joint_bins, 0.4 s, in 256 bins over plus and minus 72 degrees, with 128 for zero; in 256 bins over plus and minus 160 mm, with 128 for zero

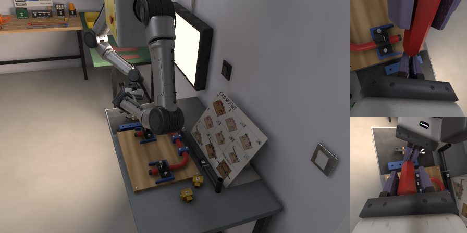R joints -3 38 -108 115 -55 -48 32, -30 -25 197, 31 67 -67, 93 -7 36, 45. L joints -31 27 -48 111 37 -56 99, -4 33 145, -29 -60 -74, -90 43 0, 7. Torso joints 706. Base. Camera -266 -1189 993, 31 75 -58, 94 -35 6

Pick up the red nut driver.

128 128 128 128 128 128 128 8 128 128 128 128 128 128 128 1 128 128 128 128
